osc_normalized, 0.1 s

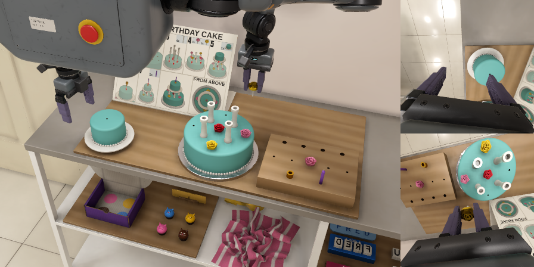R 401 -278 253, 0 -1 -100, 2 100 -1, 30. L 229 214 185, -1 -4 -100, 98 -22 0, 94. Base. Camera -750 -444 1054, 73 21 -65, 28 -96 1

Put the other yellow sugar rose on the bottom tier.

[0.030, 0.119, -0.079, 0.000, 0.000, 0.000, 0.43, 0.000, 0.000, 0.000, 0.000, 0.000, 0.000, -1.00, 0.000, 0.000, 0.000]
